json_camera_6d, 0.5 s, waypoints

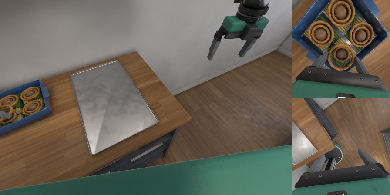R 287 -153 469, 0 61 80, 99 -11 8, 110. L -648 66 581, 6 48 87, 93 28 -22, 86. Base. Camera 577, 0 -60 -80
{"right": {"position": [0.287, -0.153, 0.469], "rotation": [-0.138, -0.788, 0.600, 0.990, -0.110, 0.085], "gripper": 0.110}, "left": {"position": [-0.648, 0.066, 0.581], "rotation": [0.355, -0.829, 0.433, 0.933, 0.284, -0.221], "gripper": 0.086}, "base": [0.000, 0.000, 0.000]}

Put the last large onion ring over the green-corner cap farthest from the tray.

{"right": {"position": [0.287, -0.153, 0.468], "rotation": [-0.138, -0.789, 0.599, 0.990, -0.109, 0.085], "gripper": 0.110}, "left": {"position": [-0.646, 0.083, 0.600], "rotation": [0.307, -0.845, 0.439, 0.951, 0.250, -0.184], "gripper": 0.084}, "base": [0.000, 0.000, 0.000]}
